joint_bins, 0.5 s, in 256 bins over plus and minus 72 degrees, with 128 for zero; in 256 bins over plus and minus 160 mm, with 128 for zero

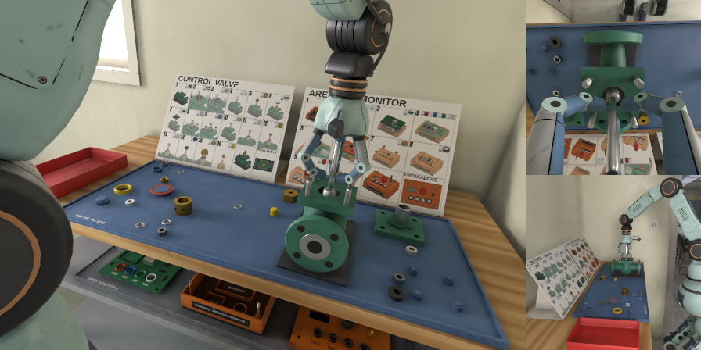R joints 26 15 104 4 54 -89, 409 -197 1018, -1 0 -100, 49 87 0, 22, tips 0 -19 132, 17 10 132, -16 9 132. Torso joints 270. Base. Camera -106 -242 1238, 86 30 -41, 36 -93 6

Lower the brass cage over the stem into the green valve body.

128 125 125 128 134 128 41 128 128 128 128 128 128 128 128 128 128 128 128 128
